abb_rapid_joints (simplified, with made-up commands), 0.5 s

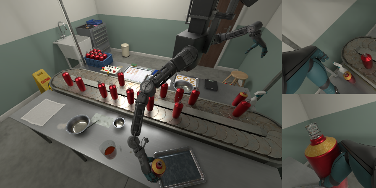R joints -43 55 34 47 -26 45 142, 252 -814 1020, 64 41 -65, 57 -82 4, 70, tips 15 5 124, 21 88 125, 4 92 125, -12 89 121. L joints 3 72 25 131 72 -92 32, 428 387 1349, 0 0 -100, -100 0 0, 96, tips 15 12 123, 21 -106 124, 4 -106 125, -13 -107 122. Torso joints 564. Base. Camera 301 -1016 1837, -47 54 -70, 77 64 -1
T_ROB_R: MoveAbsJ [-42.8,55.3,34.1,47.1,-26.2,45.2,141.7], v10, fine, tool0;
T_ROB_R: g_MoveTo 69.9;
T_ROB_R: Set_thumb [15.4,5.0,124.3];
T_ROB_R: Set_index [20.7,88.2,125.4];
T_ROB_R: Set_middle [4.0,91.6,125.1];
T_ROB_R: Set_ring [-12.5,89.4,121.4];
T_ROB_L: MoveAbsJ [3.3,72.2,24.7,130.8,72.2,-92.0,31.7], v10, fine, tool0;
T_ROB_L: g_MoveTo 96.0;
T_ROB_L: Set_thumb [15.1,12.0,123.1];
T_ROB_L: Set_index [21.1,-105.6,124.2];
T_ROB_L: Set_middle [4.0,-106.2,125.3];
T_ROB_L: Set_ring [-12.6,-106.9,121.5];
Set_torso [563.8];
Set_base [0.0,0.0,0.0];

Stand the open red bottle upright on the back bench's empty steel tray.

T_ROB_R: MoveAbsJ [-43.1,55.5,34.3,46.8,-26.1,45.5,141.8], v150, fine, tool0;
T_ROB_R: g_MoveTo 55.2;
T_ROB_R: Set_thumb [17.7,41.0,119.3];
T_ROB_R: Set_index [20.0,72.2,124.5];
T_ROB_R: Set_middle [4.0,82.0,124.3];
T_ROB_R: Set_ring [-11.9,84.0,121.5];
T_ROB_L: MoveAbsJ [3.1,71.9,24.8,131.1,72.1,-92.2,31.9], v150, fine, tool0;
Set_base [47.7,15.9,0.0];
